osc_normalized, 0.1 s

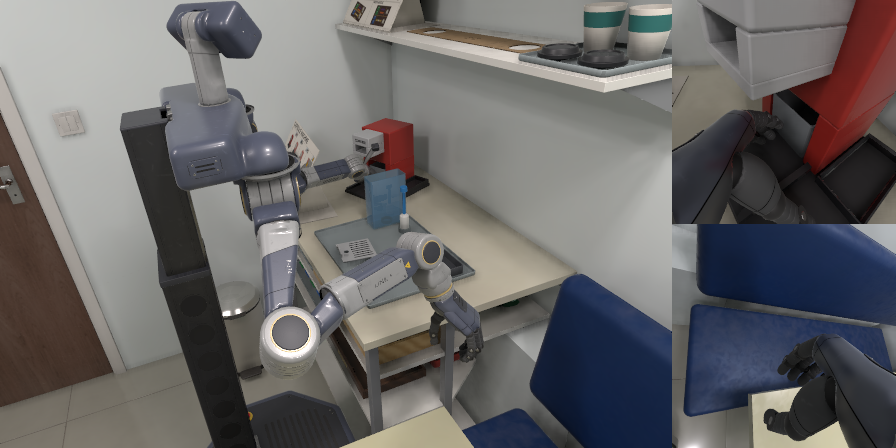R 365 -403 114, -22 11 -97, 79 -56 -25, 44, tips 15 17 124, 21 76 126, 4 77 125, -12 77 122, -27 79 109. L 629 525 56, 67 3 -74, 3 -100 -1, 96, tips 15 13 123, 25 -111 122, 4 -106 125, -13 -107 122, -28 -105 102. Base. Camera -51 -1045 827, 26 84 -48, 94 -34 -9

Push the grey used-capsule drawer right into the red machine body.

[-0.002, 0.000, 0.001, 0.000, 0.000, 0.000, 0.07, 0.000, 0.000, 0.000, 0.000, 0.000, 0.000, 0.000, 0.000, 0.000, 0.000, 0.000, 0.000, 0.000, 0.000, 0.000, -0.043, -0.018, 0.002, 0.000, -0.001, -0.006, -1.00, 0.000, 0.000, 0.000, -0.010, 0.014, 0.005, 0.000, 0.000, 0.000, 0.000, 0.000, 0.000, 0.000, 0.000, 0.000, 0.000, 0.000, 0.000]
